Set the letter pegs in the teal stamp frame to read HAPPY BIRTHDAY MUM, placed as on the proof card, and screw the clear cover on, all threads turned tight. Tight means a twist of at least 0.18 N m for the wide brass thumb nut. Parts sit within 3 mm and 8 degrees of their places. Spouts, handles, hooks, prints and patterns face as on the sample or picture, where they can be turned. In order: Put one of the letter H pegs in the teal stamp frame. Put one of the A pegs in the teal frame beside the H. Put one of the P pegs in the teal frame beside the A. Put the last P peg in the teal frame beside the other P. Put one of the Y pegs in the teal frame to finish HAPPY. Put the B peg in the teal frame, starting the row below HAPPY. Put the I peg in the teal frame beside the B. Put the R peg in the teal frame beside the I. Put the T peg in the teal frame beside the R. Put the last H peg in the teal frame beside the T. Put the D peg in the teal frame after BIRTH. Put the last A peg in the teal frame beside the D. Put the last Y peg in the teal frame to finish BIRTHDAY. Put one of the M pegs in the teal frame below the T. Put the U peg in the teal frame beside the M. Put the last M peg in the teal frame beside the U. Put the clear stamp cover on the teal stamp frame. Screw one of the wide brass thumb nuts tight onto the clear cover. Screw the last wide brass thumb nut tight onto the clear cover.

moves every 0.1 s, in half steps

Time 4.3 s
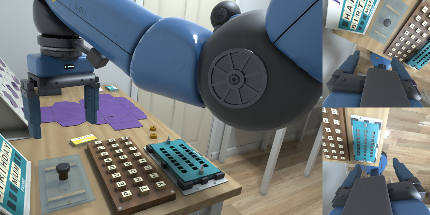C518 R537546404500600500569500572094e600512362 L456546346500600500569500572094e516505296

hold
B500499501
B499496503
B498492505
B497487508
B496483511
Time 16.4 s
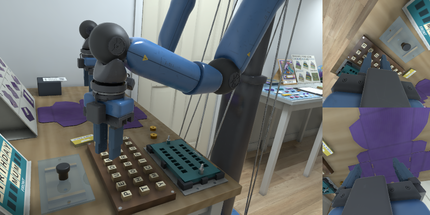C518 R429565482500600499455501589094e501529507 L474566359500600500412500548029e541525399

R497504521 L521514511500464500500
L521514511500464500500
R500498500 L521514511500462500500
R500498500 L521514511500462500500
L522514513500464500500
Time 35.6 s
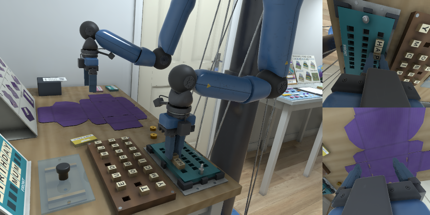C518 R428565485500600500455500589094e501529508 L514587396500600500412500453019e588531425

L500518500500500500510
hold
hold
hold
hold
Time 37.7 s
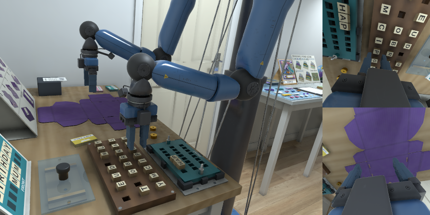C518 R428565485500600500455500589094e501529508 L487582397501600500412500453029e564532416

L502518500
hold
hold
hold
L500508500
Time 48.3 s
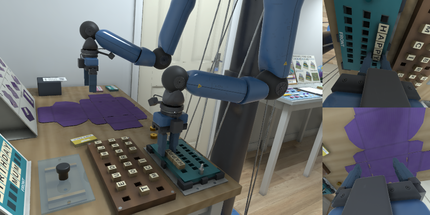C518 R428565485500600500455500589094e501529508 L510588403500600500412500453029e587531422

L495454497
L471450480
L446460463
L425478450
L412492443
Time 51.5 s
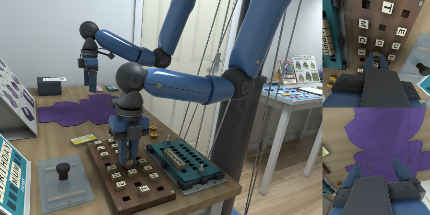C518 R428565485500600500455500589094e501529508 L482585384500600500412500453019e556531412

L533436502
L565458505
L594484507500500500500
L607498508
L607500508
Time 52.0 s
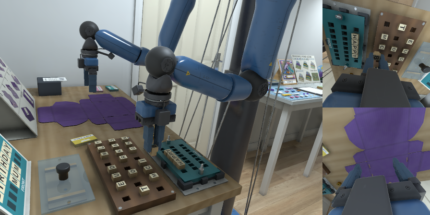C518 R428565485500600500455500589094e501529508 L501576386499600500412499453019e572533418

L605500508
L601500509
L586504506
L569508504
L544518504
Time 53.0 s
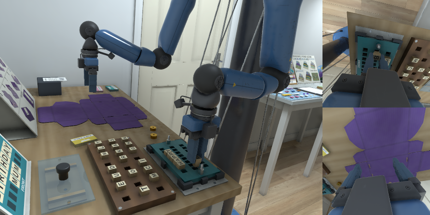C518 R428565485500600500455500589094e501529508 L529584388500600500412500453019e594529434

hold
hold
L498508500
L496518501
L498524500
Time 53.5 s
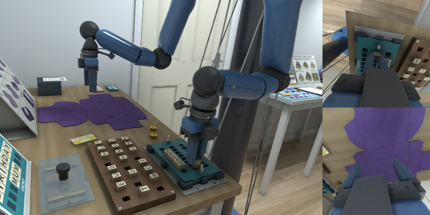C518 R428565485500600500455500589094e501529508 L529586388500600500412500453019e594529433

L500522500500500500510
L500514500
hold
hold
hold
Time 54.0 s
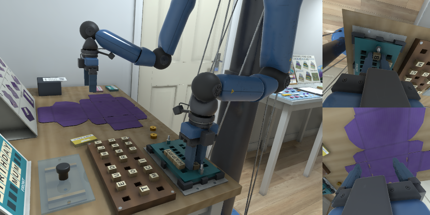C518 R428565485500600500455500589094e501529508 L529589388500600500412500453024e594529433

hold
hold
hold
L500480502
L496460501
L476452502
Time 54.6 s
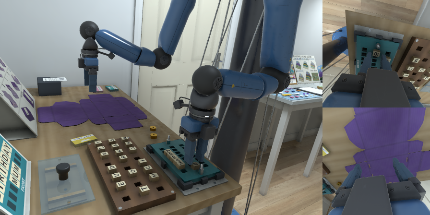C518 R428565485500600500455500589094e501529508 L528583388500600500412500453029e594529433

L453456501
L428472501
L408490501
L402500503
L404500504
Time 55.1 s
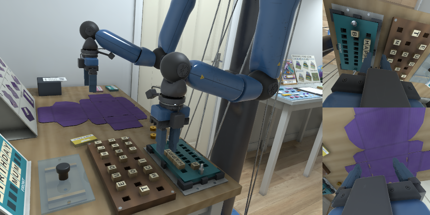C518 R428565485500600500455500589094e501529508 L505578389501600500412500453029e579532422

L415500504
L429502502
L453512503
L476522502
L492526500
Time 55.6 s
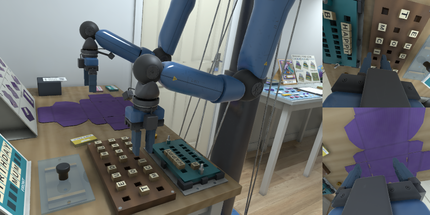C518 R428565485500600500455500589094e501529508 L491582389500600500412500453029e566532416

L500526500
L502516500
hold
hold
L500508500
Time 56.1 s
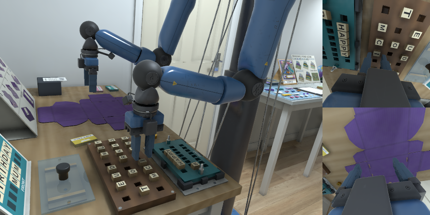C518 R428565485500600500455500589094e501529508 L491585389500600500412500453029e566532416

L500518500
L502522500
L502520500
L500512500
hold
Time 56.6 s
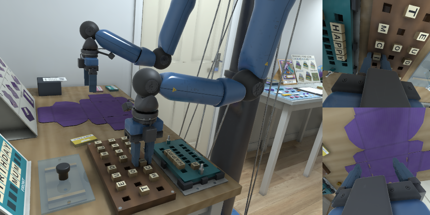C518 R428565485500600500455500589094e501529508 L491590389500600500412500453029e566532416

hold
L500498502500500500471
hold
hold
hold
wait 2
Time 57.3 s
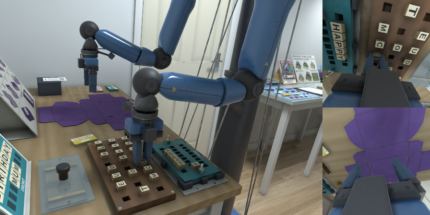C518 R428565485500600500455500589094e501529508 L491589389500600500412500453019e566532416

L500496500
L500478500
L502458500
L515442501
L533436502
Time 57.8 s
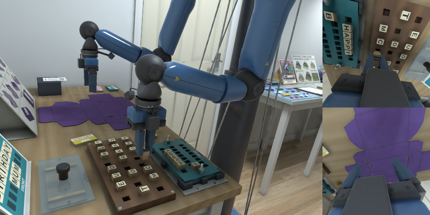C518 R428565485500600500455500589094e501529508 L492581389500600500412500453019e567532416

L565458505
L592484507
L605498508
L605502508
L590504508
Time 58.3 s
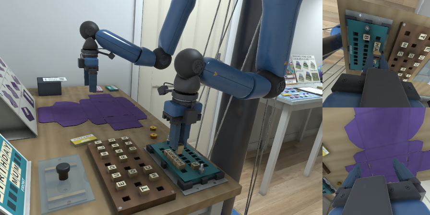C518 R428565485500600500455500589094e501529508 L519576391500600500412500453019e587531425

L569506506
L542518502
L519528502
L506532501
L502530500
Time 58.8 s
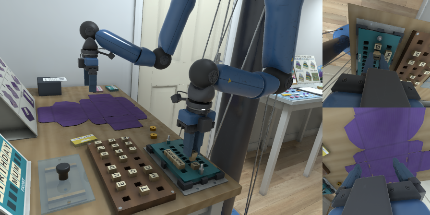C518 R428565485500600500455500589094e501529508 L527582392500600500412500453019e596529432

L500518500
hold
hold
L500508500
L500520500
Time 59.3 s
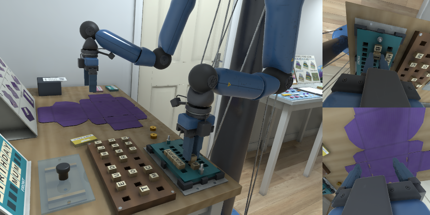C518 R428565485500600500455500589094e501529508 L527585392500600500412500453019e596529432

L500524500
L500520500500500500510
L500512500
hold
hold
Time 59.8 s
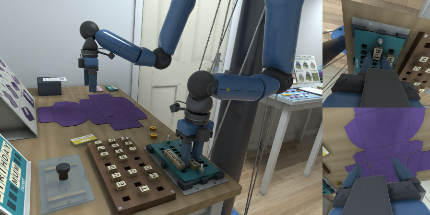C518 R428565485500600500455500589094e501529508 L526589392500600500412500453029e596529432

hold
hold
L500480500
L498460500
L475452500
L451456499
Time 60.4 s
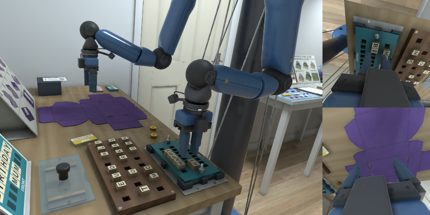C518 R428565485500600500455500589094e501529508 L523580392500600500412500453029e594529430

L424472499
L407490499
L402500501
L402500501
L400498501
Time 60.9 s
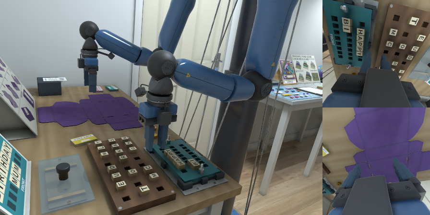C518 R428565485500600500455500589094e501529508 L497578392501600500412501453029e574533419

L402498501
L414500500
L428502501
L451512501
L475522500
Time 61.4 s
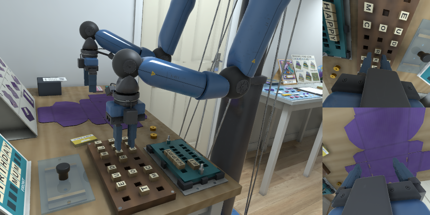C518 R428565485500600500455500589094e501529508 L478580392501600500412501453029e554531413

L492526500
L500526500
L502516500
hold
L500500500
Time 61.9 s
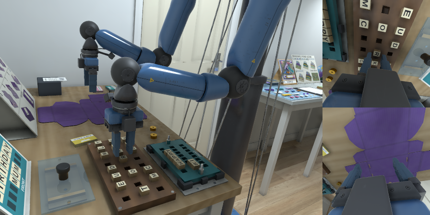C518 R428565485500600500455500589094e501529508 L477585392500600500412500453029e554530413

hold
hold
L500508500
L500518500
L500522500
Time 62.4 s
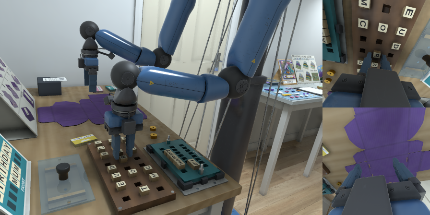C518 R428565485500600500455500589094e501529508 L477587392500600500412500453029e554530413

L500518500
L500512500
hold
hold
L500498500500500500471
hold
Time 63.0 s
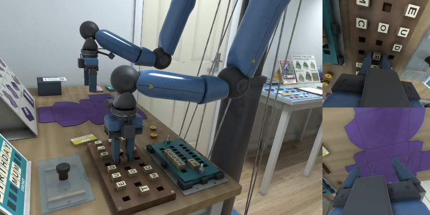C518 R428565485500600500455500589094e501529508 L477590392500600500412500453029e554530413

hold
hold
hold
hold
L502496500
L502478500
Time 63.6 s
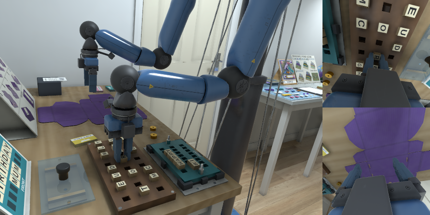C518 R428565485500600500455500589094e501529508 L477589392500600500412500453019e554530413

L502456501
L515440503
L536436504
L567458505
L592486507
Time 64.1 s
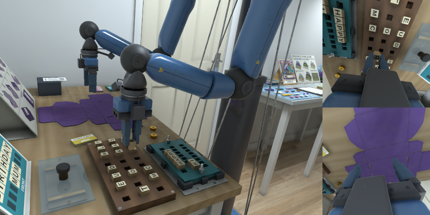C518 R428565485500600500455500589094e501529508 L482576392500600500412500453019e561532415

L605500508
L607500510
L607500510
L603502509
L586504508
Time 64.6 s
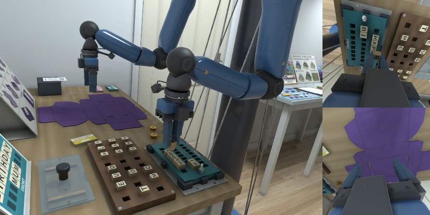C518 R428565485500600500455500589094e501529508 L514576395500600500412500453019e587531424

L567506507
L544518502
L523528501
L508532500
L500530500
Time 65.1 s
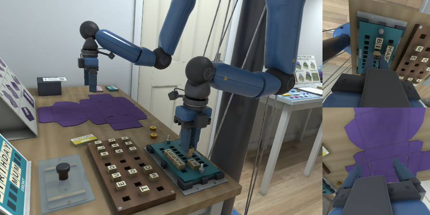C518 R428565485500600500455500589094e501529508 L525580396500600500412500453019e597529430

L500518500
hold
L500500500
hold
hold
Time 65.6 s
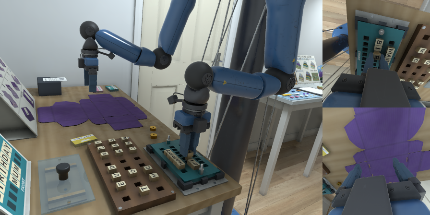C518 R428565485500600500455500589094e501529508 L525584396500600500412500453019e597529430

L500508500
L498518500
L498524500
L500522500500500500510
hold
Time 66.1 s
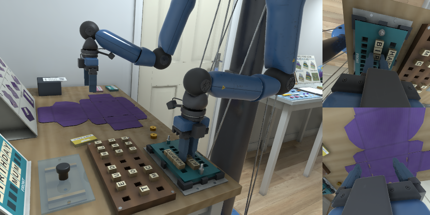C518 R428565485500600500455500589094e501529508 L524588396501600500412500453019e597529429

L500504500
hold
hold
hold
L500480500
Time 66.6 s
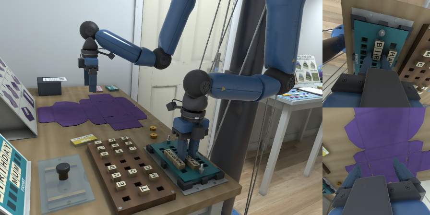C518 R428565485500600500455500589094e501529508 L524589396500600500412500453029e596529429

L500460498
L486452485
L469454466
L454470445
L443490431500500500500
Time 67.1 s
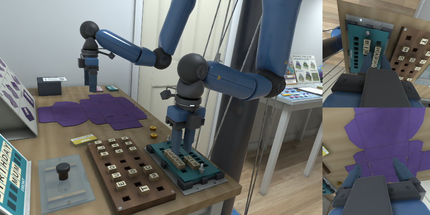C518 R428565485500600500455500589094e501529508 L517578387500600500412500453029e587531427

L437500426
L437500426
L437500426
L440498428
L446498437
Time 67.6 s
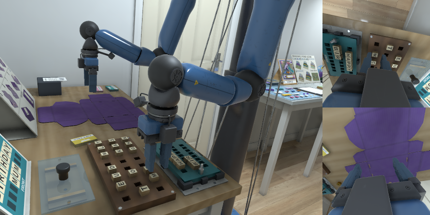C518 R428565485500600500455500589094e501529508 L501578368500600501412501453029e565532413

L455502449
L471512466
L486522483
L495528495
L500526500
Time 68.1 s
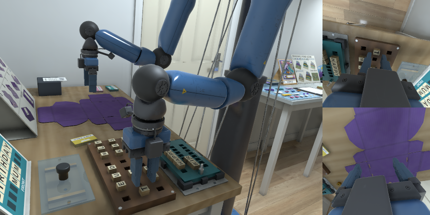C518 R428565485500600500455500589094e501529508 L494584360500600500412500453029e558531407

L502514500
L500504500
hold
hold
L502508501
L502518501
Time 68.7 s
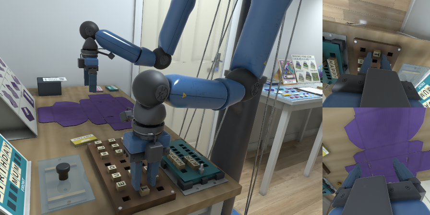C518 R428565485500600500455500589094e501529508 L494586360500600500412500453029e558531408

L500522500
L500520500
L500510500
hold
L500500500
L500500500500500500471
hold
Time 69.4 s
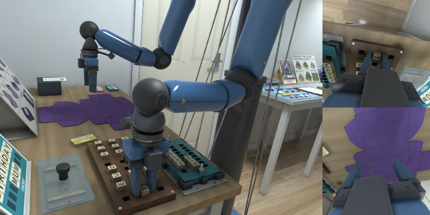C518 R428565485500600500455500589094e501529508 L494590360500600500412500453029e558531408

hold
hold
hold
hold
hold
hold
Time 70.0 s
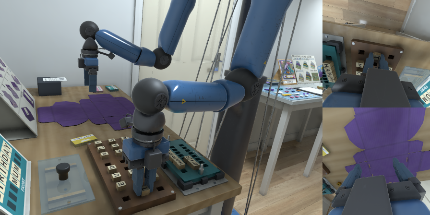C518 R428565485500600500455500589094e501529508 L494590360500600500412500453019e558531408

L500488500
L500466500
L506446507
L515434521
L531446544
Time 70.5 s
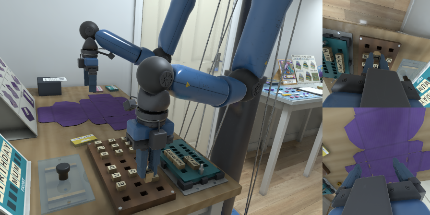C518 R428565485500600500455500589094e501529508 L496577363500600500412500453019e559531409

L549474569
L561494582
L564500588
L564502588
L564502588
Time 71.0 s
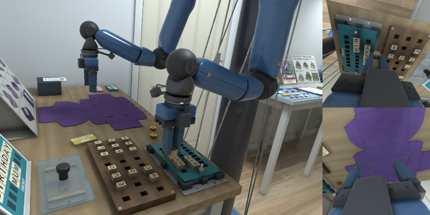C518 R428565485500600500455500589094e501529508 L513576386500600499412500453019e579532422

L558502579
L549504567
L534512548
L519522526
L509530510
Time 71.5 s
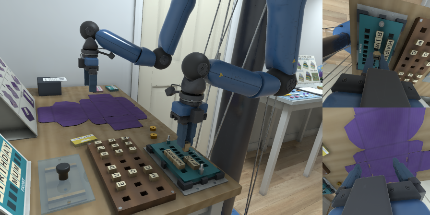C518 R428565485500600500455500589094e501529508 L522578400500600500412500453019e596529427

L503534503
L498526500
hold
hold
hold
hold
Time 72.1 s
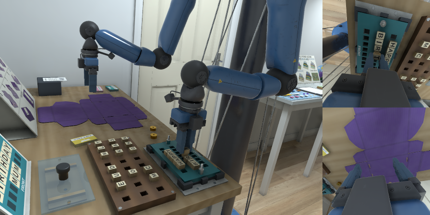C518 R428565485500600500455500589094e501529508 L522583400500600500412500453019e597529427

L500510500
L500520502
L500524502
L502522500500500500510
hold
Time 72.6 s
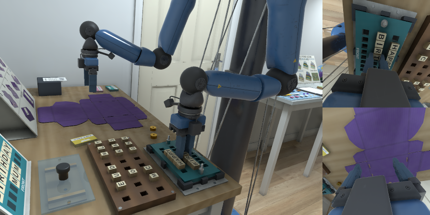C518 R428565485500600500455500589094e501529508 L522588400500600500412500453019e597529427

L500502500
hold
hold
hold
hold
hold
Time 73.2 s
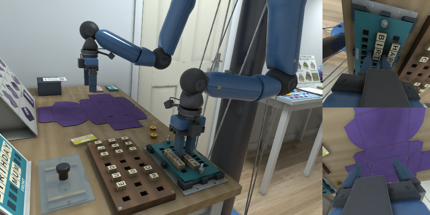C518 R428565485500600500455500589094e501529508 L522589400500600500412500453029e597529427

L500476500
L495454503
L469450509
L439460519
L413478525500500500500
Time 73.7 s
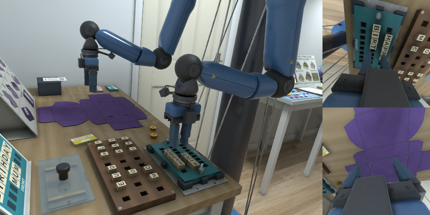C518 R428565485500600500455500589094e501529508 L518580402500600500412500453029e592530424

L400492530
L394498531
L396500531
L404500529
L414500527
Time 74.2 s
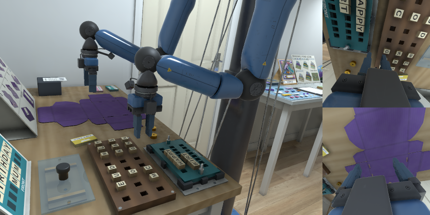C518 R428565485500600500455500589094e501529508 L490578409501600500412500453029e566532418

L439508521
L467520510
L486528503
L498528500
L502518500
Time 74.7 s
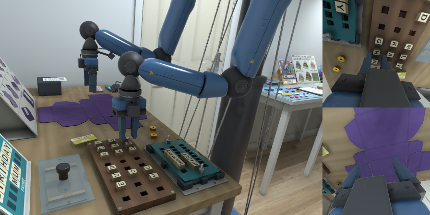C518 R428565485500600500455500589094e501529508 L478584413500600500412500453029e558531418

L502506500
hold
hold
L500510500
L500518500
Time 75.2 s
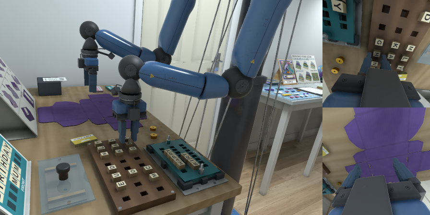C518 R428565485500600500455500589094e501529508 L478586413500600500412500453029e558531418

L502522500
L500520500
hold
L500502500
L500500500500500500471
hold
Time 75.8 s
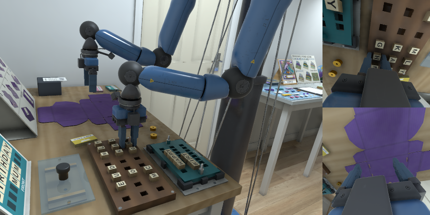C518 R428565485500600500455500589094e501529508 L479590413500600500412500453029e558531418

hold
hold
hold
hold
L500496500
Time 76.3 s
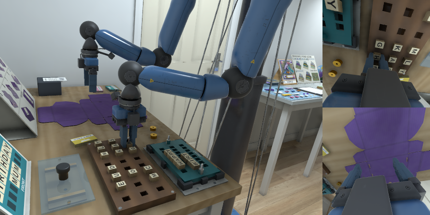C518 R428565485500600500455500589094e501529508 L478590413500600500412500453019e558531418

L500478500
L502458500
L512442497
L527438494
L557456489
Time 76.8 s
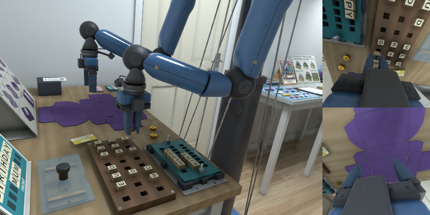C518 R428565485500600500455500589094e501529508 L481578412500600500412500453019e560532418

L584482482
L598496479
L600500479
L598502479
L594502480
